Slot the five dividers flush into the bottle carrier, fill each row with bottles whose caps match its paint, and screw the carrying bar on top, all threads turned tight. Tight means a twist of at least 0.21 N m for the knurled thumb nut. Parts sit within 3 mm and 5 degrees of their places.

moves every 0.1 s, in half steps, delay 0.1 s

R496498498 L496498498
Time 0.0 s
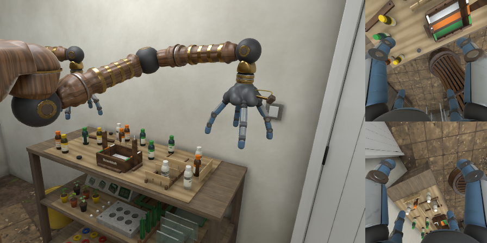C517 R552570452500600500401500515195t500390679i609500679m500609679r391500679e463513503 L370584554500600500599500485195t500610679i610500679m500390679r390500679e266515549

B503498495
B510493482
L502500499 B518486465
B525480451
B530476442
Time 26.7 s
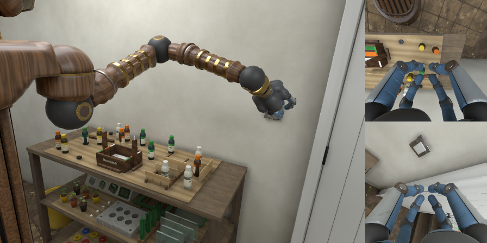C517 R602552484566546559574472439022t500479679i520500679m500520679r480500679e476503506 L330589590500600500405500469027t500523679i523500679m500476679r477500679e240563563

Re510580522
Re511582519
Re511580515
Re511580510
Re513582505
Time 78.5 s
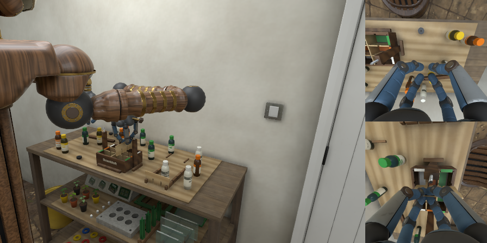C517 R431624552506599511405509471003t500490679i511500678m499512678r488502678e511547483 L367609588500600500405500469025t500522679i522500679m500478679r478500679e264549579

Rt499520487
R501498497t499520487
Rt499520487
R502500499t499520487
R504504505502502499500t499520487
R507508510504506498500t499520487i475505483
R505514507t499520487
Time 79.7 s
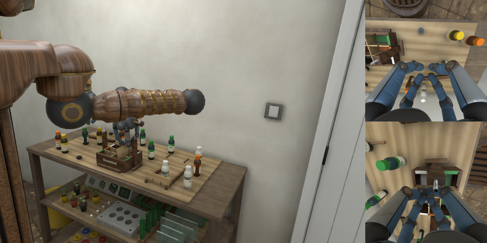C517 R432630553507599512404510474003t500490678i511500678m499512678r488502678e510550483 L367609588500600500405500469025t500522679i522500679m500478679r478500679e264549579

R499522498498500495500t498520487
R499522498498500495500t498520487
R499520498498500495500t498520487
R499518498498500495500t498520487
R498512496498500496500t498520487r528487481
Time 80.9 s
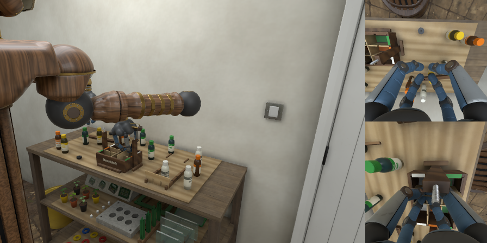C517 R432637554513599509405515474003t500489679i511499678m499512678r488501679e507553487 L367609588500600500405500469025t500522679i522500679m500478679r478500679e264549579

Rt498518489i478504486m504478485r525489483 Lt500502500i502500500m500498500r498500500
Rt499508496i491502495m503490495r511496494 Lt500505500i506500500m500494500r494500500
R501500497t500499500i501500500m500501500r499500500
hold
Rt500499499i501501499m501502499r499500499
Rt500499499i502501499m501502500r499499499
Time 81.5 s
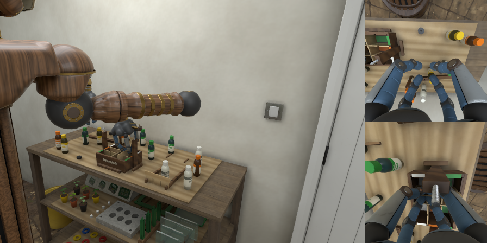C517 R432637553513599509405515474007t500487680i513499678m498513678r486502679e507553487 L367609588500600500405500469035t500527679i527500679m500472679r472500679e264549580

Rt500496499i504501499m501505500r496499499
Rt500491500i509501501m501509501r492499500
Rt500491500i509501501m502511501r493499500
Rt500496500i504500501m502510502r496499501
Rm501501501r500499501
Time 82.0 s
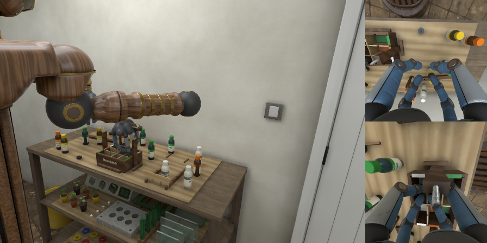C517 R432637553513599509405515474026t500478679i522500678m500523678r478501678e507553487 L367609588500600500405500469036t500527679i528500679m500472679r472500679e264549580

R501484497 L496500506500492500500
R501464497500504500500t500501500m499496500r501500500 L489504516500484500500
R501444497500514500500 L483508525500478500500
R501428497500522500500 L479512531502472499500
R502420495500530500500e498460505 L476512535502468499500
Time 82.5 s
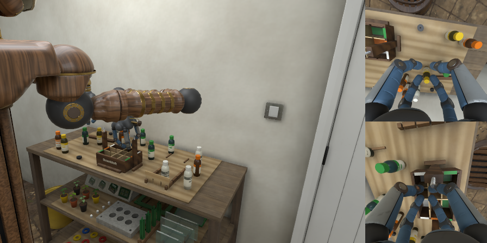C517 R432628553513599508403515481023t500479679i521500679m500521679r479500679e507550487 L364611593500600500410500456036t500527679i528500679m500472679r472500679e262550579

R504420489500534500500e499456503 L476512535500468500500e496506495
R511422484500534500500e501460497 L476512535500468500500e486510493
R514428478500534500500e503466492 L475512537502468499500e488516492
R519438470500534500500e510468483 L475510537502468499500
R523444464499536498500 L477510536500468500500
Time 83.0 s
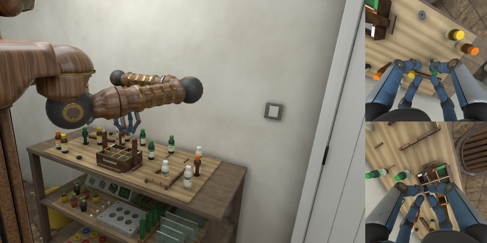C517 R434607550515599505402514513023t500479679i521500679m500521679r479500679e508539486 L357615604500600500428500430036t500527679i528500679m500472679r472500679e257553576

R528452455499536498500e516464471 L476512535501468502500
R533458451500534500500e518436457 L477510532503470501500
R538466442499534498500e522436446 L483508525502476499500
R541474434499536498500e523464444 L486506517502482499500
R546482430501536497500e527482438 L491502510501488502500
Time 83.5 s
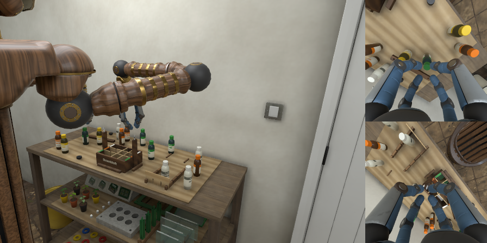C517 R443595536517598500412516545023t500479679i521500679m500521679r479500679e513524475 L351618613500600500450500413036t500527679i528500679m500472679r472500679e254555574

R548490426501534497500e530488430 L499498503501496502500
R547500429499534498500e526494434
R542510436499534498500e522498440
R535524445500534496500
R530534454500536496500
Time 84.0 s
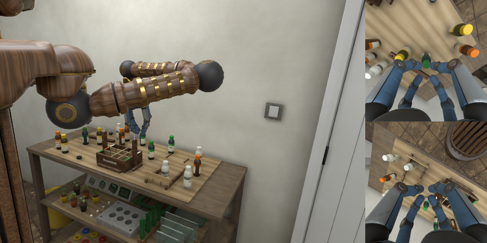C517 R455595517519598495433516572023t500479679i521500679m500521679r479500679e521521455 L350618614500600500453500412036t500527679i528500679m500472679r472500679e254555574

R523544464500534496500
R518556470502534495500
R511566480502534495500
R505572487502532495500e502536514
R501564493503524497500e498528516
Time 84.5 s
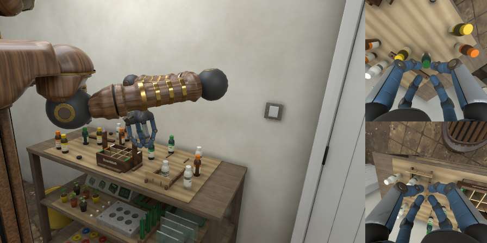C517 R460611510521597490461518591023t500479679i521500679m500521679r479500679e524527449 L350618614500600500453500412036t500527679i528500679m500472679r472500679e254555574

R501548497503518497500e499528513
R499526498501510497500e500518511
hold
hold
hold
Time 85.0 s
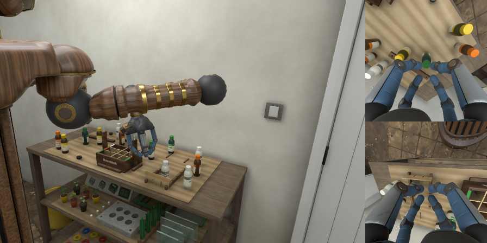C517 R461620509522597488473518595023t500479679i521500679m500521679r479500679e524532452 L350618614500600500453500412036t500527679i528500679m500472679r472500679e254555574

hold
hold
R499500498
hold
R499500498
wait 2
R507524495t500498500i502500500m500502500r498500500 L501522497
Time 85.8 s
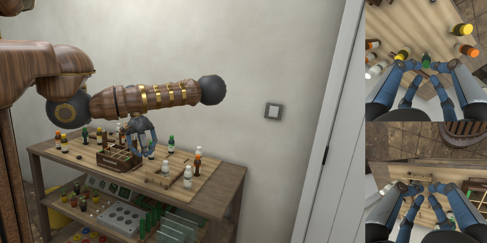C517 R460620509522597488472518594023t500479679i521500679m500521679r479500679e524532453 L350618614500600500453500412036t500527679i528500679m500472679r472500679e254555574

R512550493501502502500 L501546497
R513562490 L501546497
R515562489502500499500 L499534498
R513554490 L498526496
R509544490e503524497 L498520496
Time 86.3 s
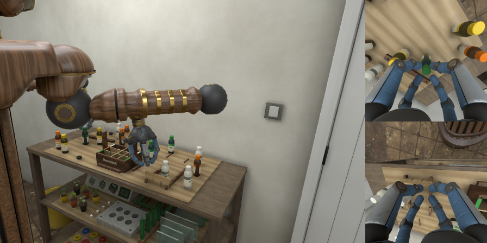C517 R463633508521597488473517595026t500477679i523500679m500523679r477500679e525541450 L350628614500600500453500412036t500527679i528500679m500472679r472500679e254560573

R508534492e501516497 L499510498
R507528495e501516497 Le505508502
R505522496e498516501
R503516497
R503510497
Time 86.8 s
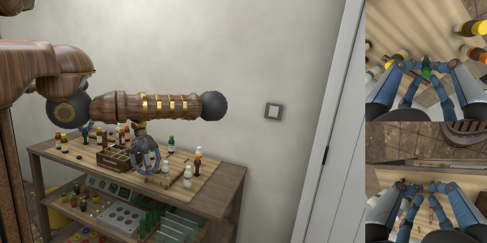C517 R465643507522597489473517595027t500477679i523500679m500523679r477500679e526546449 L350631614500600500453500412036t500527679i528500679m500472679r472500679e254561573

hold
hold
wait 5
Rt500505500i496500500m500495500r506500500
L499498498
Rt500505500i495500500m500495500r506500500
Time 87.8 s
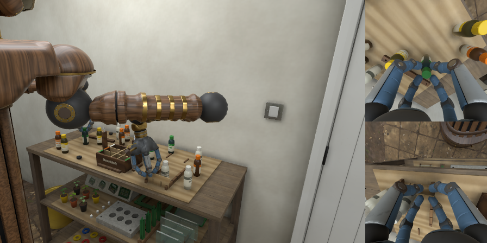C517 R466644507522597489473517595025t500478679i523500679m500522679r478500679e526547448 L350631614500600500453500412036t500527679i528500679m500472679r472500679e254562573

Rt500505500i495500500m500494499r506500499
Rt500505500i495500500m500494499r506500499
Rt500505500i495500500m500495500r506500500
Rt500499500i495500500m500495500r501500500
Rt500501500i499500500m501499500r502499499
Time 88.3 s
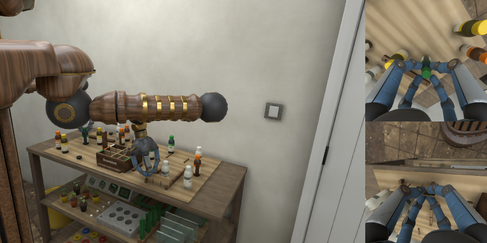C517 R466644507522597489473517595010t500485679i516500679m499514679r486501680e526547448 L350631614500600500453500412036t500527679i528500679m500472679r472500679e254562573

Rt500509495i489501493m501489493r513499492
Rt500517490i479501486m501479486r524499485
Rt500521487i473501481m501472480r530499479
Rt500519488i476502483
R499490498i477503484 L498498496
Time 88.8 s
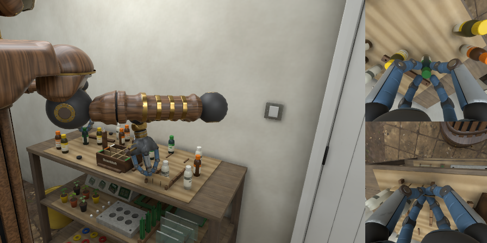C517 R466644507522597489473517595004t500488678i511498677m499512678r488501678e526547448 L350631614500600500453500412036t500527679i528500679m500472679r472500679e254562573

R499476498r528498481
R499464498i478503485r528497481
R499460498500496500500
R498450496499490503500
R501432497500484504500e499450487
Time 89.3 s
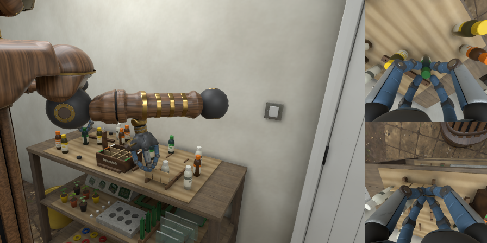C517 R466639507522597489473517595004t500488678i511498677m499512678r489502678e526543447 L350631614500600500453500412036t500527679i528500679m500472679r472500679e254562573

R499414498500478504500
R496400500500474504500
R491398504500470504500
R484400509500468504500i478504485m500473481r528496480
R474406516499466503500e489448509
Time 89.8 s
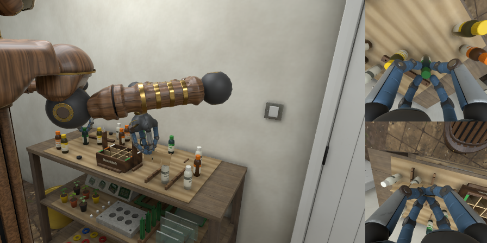C517 R465616507520598493454515587004t500488678i511498677m499512678r489502678e526527441 L350631614500600500453500412036t500527679i528500679m500472679r472500679e254561573

R467414523499464503500e484454524
R456426530499464503500e485470540
R448436536501466502500i478505486e482478554
R440448542501466502500e477480567
R431460548501466502500e474484575
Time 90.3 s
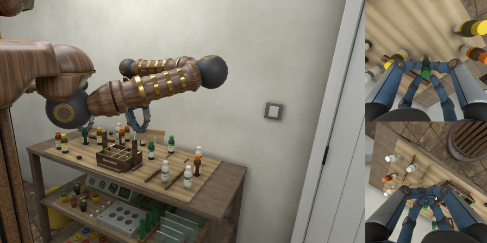C517 R454591515518598501425513565004t500488678i511499677m499512678r489501678e522516449 L350631614500600500453500412036t500527679i528500679m500472679r472500679e254561573

R425472553501466502500e466492587
R418484556503466501500e460500594
R415494559503468501500t499518488i479506485r528495480e453504597
R416502557503470501500e449508592
R418514556503470501500e449516588
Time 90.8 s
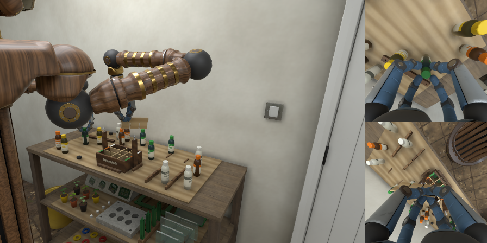C517 R433584531516598507408513537004t500488678i511499677m499512678r489501678e511513473 L350631614500600500453500412036t500527679i528500679m500472679r472500679e254562573

R419526555504468500500e450520581
R428542549504466500500
R440556542504466498500t499518488i479507486r528494480
R451572533505466498500
R464586522506466499500t499518488m500473480e480552535
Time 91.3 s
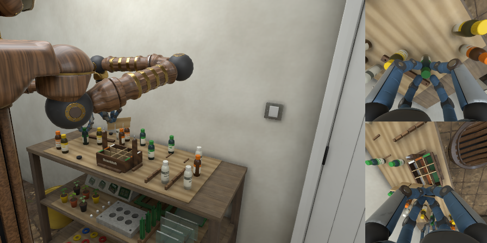C517 R413592545514598512401513510004t500488678i511499677m499512678r489501678e496519496 L350631614500600500453500412036t500527679i528500679m500472679r472500679e254562573

R477594512506466499500t499518488e490552522
R489596505505470498500t499518489i480507487e498556514
R497586499504476498500t499518489e500554509
R500566496504482498500t499518489e505540502
R502542495504488498500t499518489i480508487
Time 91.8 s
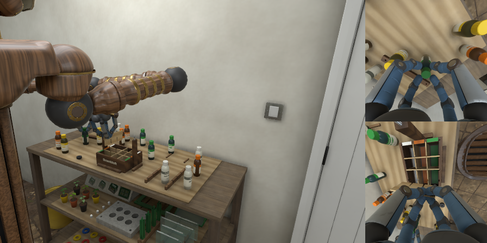C517 R405619551512597519404516478004t500488678i511499677m499511678r489501678e493532503 L350631614500600500453500412036t500527679i528500679m500472679r472500679e254561573

R502518495t499518489
Rt498518488
R503498497501500502500t498518488r529493480
Rt498518488
Rt498518488
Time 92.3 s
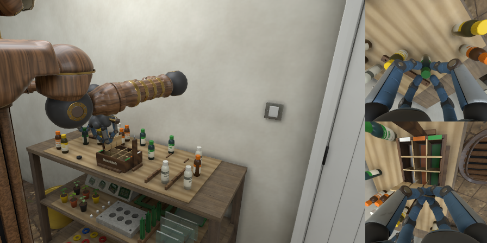C517 R405624551512597521405517473003t500489678i511499677m499512678r489501678e493535502 L350631614500600500453500412036t500527679i528500679m500472679r472500679e254561573

Rt498518488
R498500496t498518488i480508487
R499504492504500500500t498518488m500472480r529493479
R497508488508500503500t498518488
R497512488t498518488i480509487
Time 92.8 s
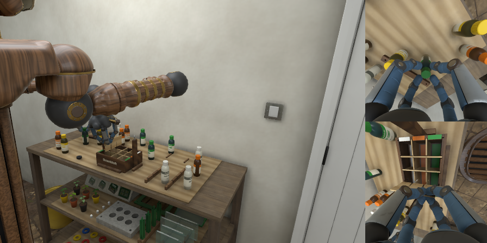C517 R404625550511597523405517473003t500489678i511499677m499512678r489501678e494536502 L350631614500600500453500412036t500527679i528500679m500472679r472500679e254561573

R500514491t498518488
R500516496t498518488r529492479
R501518497t498518488i481509487
R501520497503500501500t498518488
R500522496503500503500t498518488
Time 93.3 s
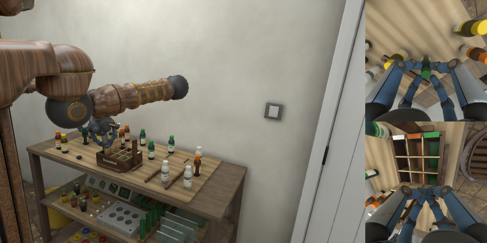C517 R404630549510596525405516473003t500489678i511499677m499512678r488501678e494539502 L350631614500600500453500412036t500527679i528500679m500472679r472500679e254561573

R500522496502500505500t498518488i481509488
R503520497502500505500t498518488e511518491
R503520497504500505500t498518488e512516488
R501518497505500507500t498518488e512516488
R501510497t498518488
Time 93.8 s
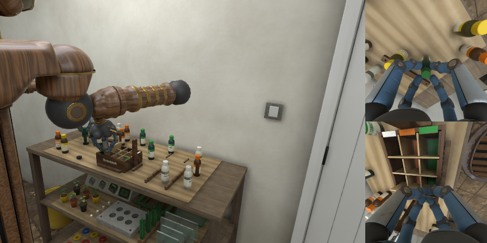C517 R404636549505596528404513474003t500489678i511499677m498512678r488501678e497544500 L350631614500600500453500412036t500527679i528500679m500472679r472500679e254561573

Rt498518488i481510488m501472480
Rt498518488
Rt498518488
Rt498514491i486507491m501478485r523494484 Lt500498500i497500500m500503500r502500500
Rt499505498i495503498m500492496r508498496 Lt500492500i491500500m500509500r508500500
Rt500499500i501500500m500501500r499500500 Lt500489500i488500500m500513500r511500500
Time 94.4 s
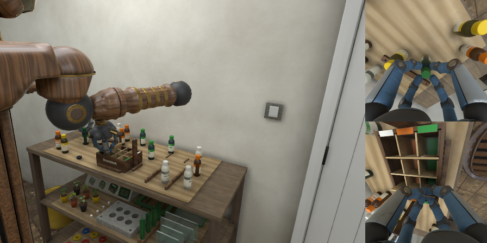C517 R404637549504596528404512474004t500488678i511499677m499512678r488501678e498545499 L350631614500600500453500412035t500527679i527500679m500472679r472500679e254562573

Rt500499500i501500500m500501500r499500500 Lt500494500i498500499m500503499r506500500
Rt500498499i502501499m500501499r499499499 Lt500497498i493500496m500508496r506500497
R501500497t500498499i502501499m500501499r499499499 Lt500492494i485500491m500516490r513500491
Rt500495499i506501500m501505499r494499499 Lt500487492i479500488m500522487r519500488
Rt500493500i508501501m501506500r493499499
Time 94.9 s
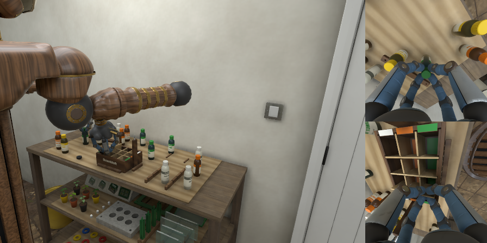C517 R404637549504596528404512474011t500485678i514499677m498515678r485501679e497546499 L350631614500600500453500412020t500520678i520501678m500480679r480500678e254562573

Rt500495501i507501502m501506501r494499500 Lt500488493i481499489r517500490
Ri503501501m501503501r497499501 L501496497
R501496497 L501494497
R501480497498502501500 L501480497
R504460498498506501500 L501460497
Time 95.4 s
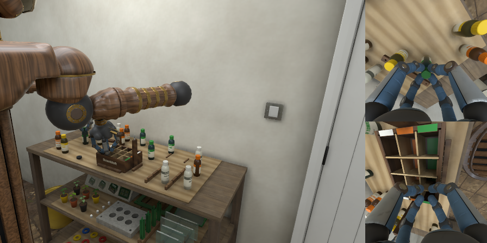C517 R404636549504596528404512474022t500479679i521500678m500521678r478500679e498545499 L350630614500600500453500412020t500519678i519501678m500480678r480500678e254562573

R509444500497512503500 L502438495
R519438505492520508500 L503420492
R541444513491528508500e525474472 L508406488
R561458519489530509500 L514398483
R579476526489530509500 L523398472
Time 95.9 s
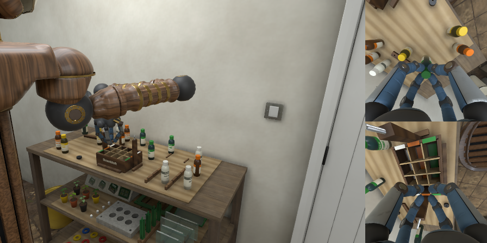C517 R411622551504598522400505492022t500479679i521500678m500521678r478500679e501539494 L351610613500600500453500412020t500519678i519501678m500480678r480500678e254552574

R594488531490532507500 L530402463i482498489
R600494533489532505500e528504464 L538412453
R598494533489530505500e523500468 L543420444
R595496532491530504500e518504472 L550432434e533434511
R595496532491530504500e513506479 L555446426e537430510
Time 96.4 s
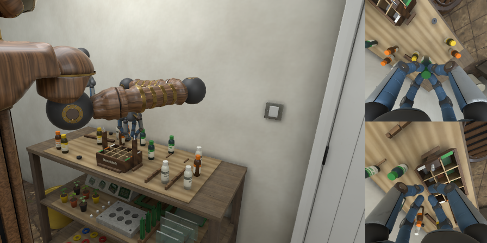C517 R437619561501600510402499521022t500479679i521500678m500521678r478500679e510539483 L361586601500600501453500412019t500519678i519501678m500480678r480500678e260536577

R592494531490530502500e508500488 L561454421
R586496528490528502500 L563466420
R571496521494522501500 L564478417
R550496515496516500500 L565486415
R525498507497508499500 L565496415
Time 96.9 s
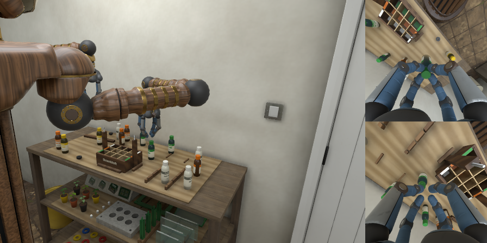C517 R460618568499600501411499545022t500479679i521500678m500521678r478500679e513540478 L378576579499600501453500412019t500519678i519501678m500480678r480500678e274522581

L563510415i482497490r517501490
L559528420
L556546428
L546568440
L534584454
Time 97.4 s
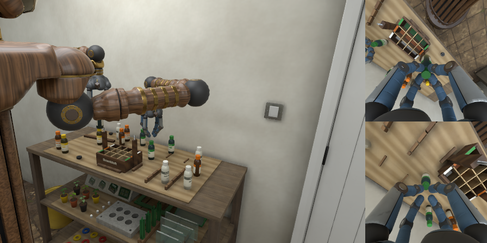C517 R462618569500600500412500547022t500479679i521500678m500521678r478500679e513540478 L395584558499600501453500412020t500519678i519500678m500480678r480500678e294520586

L519592470
L510590483
L503574492
L498554496
L498528496
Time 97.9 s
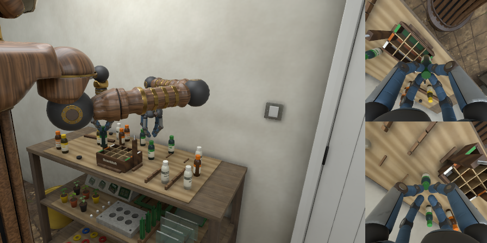C517 R462618569500600500412500547022t500479679i521500678m500521678r478500679e513540478 L399607552499600500453499412020t500519678i519500678m500480678r480500678e303532589

hold
hold
hold
R499522498t500497500i503500500m500504500r497500500 L497508499500500496500
R499544498t500493500i507500500m500507500r494500500e498524505 L497518499
R497546499t500494500e497524508 L497524499499500498500e500512500
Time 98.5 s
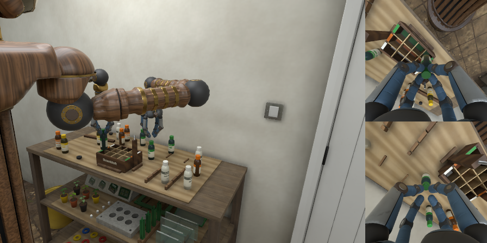C517 R462620569500600500412500547024t500478679i522500678m500521678r478500679e513541478 L399610552501600500453500412020t500519678i519500678m500480678r480500678e302535589

R500534500i504500501m500504501e496520506 L499524498e503514501
R499526498 L499530498e501526502
R499520498 L499538498
R499510498 L499546498t500488493i483498491
L498546496
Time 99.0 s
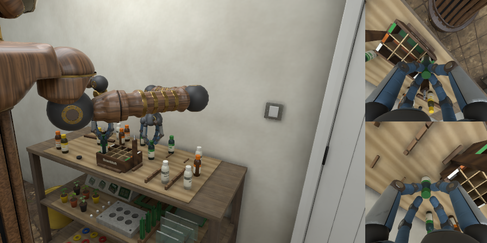C517 R462630569500600500412500547036t500472679i528500679m500528679r473500679e513546479 L399619552501600500453500412020t500519678i519500678m500480678r480500678e301540589

R498498496 L497536497
L499524498
L499512498
hold
hold
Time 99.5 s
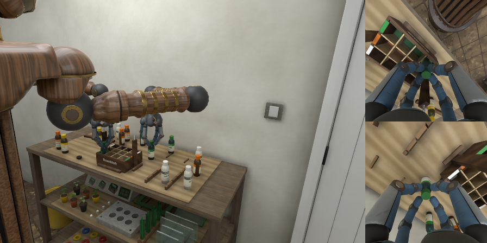C517 R462631569500600500412500547036t500472679i528500679m500528679r473500679e513546479 L399629552501600500453500412019t500519678i519500678m500480678r480500678e302545590

hold
Rt500505500i494500500m500494500r505500500 Lt500494497i491499496m500511495r509500496
Rt500511500i488500500m500488500r511500500 Lt500501500i499500500m500501500r501500500
Rt500512500i488500500m500488500r512500500 Li501500500m500499500r499500500
Rt500503498i494500497m500493497r506500497 Lt500501499i501500499m500499499r499500499
Rt500506495i489500493m500488492r512500493 Lt500501499i502500499m500498499r498500499
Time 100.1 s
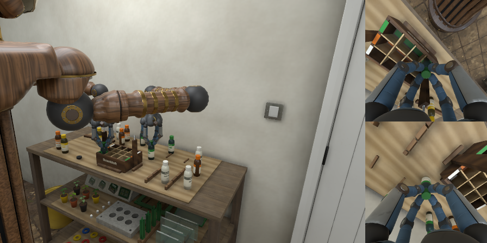C517 R462631569500600500412500547021t500480680i520500681m500521681r479500681e513546479 L399629552502600500453500412023t500521678i521501679m500478679r478500678e302545590

Rt500512492i482500488m500481487r519500488 Lt500502500i502500500
Rt500513492i481500488m500480488r520501488 Lt500502500m500498500r498500500
Rt500513493
R499488498m501481489 L499488498t500501500i502500500m500498500
R499472498i482499490 L499468498t500502501r499500501
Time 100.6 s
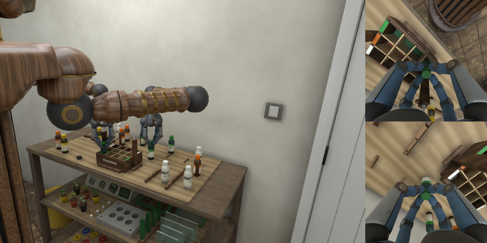C517 R462631569500600500412500547020t500480678i519500678m500519678r480499678e513546479 L399629552502600500453500412028t500523678i523501678m500476679r476500678e302545590

R499450498 L498448501500494500500i502499500r499500501
R497430499e498464501 L499432503500486500500r499500501
R497414497e496452502 L499422512500476500500
R493402494e495452502 L498416529498468501500
R487400486e497454497 L498426549498466501500
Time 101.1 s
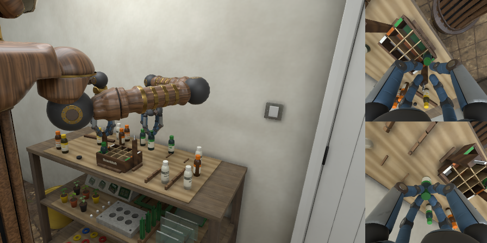C517 R462613569500600500412500547020t500480678i519500678m500519678r480500678e513537478 L399611554502600500466501406031t500525678i525500678m500475678r474500679e300536589

R477402477e496452495 L499446568499464503500t500501500
R466408467e495450493 L500470585501464502500
R457418458e496454491 L498494595500468500500
R448428446e496462491 L496512600500470500500
R440440437e495468493 L497520602503472501500
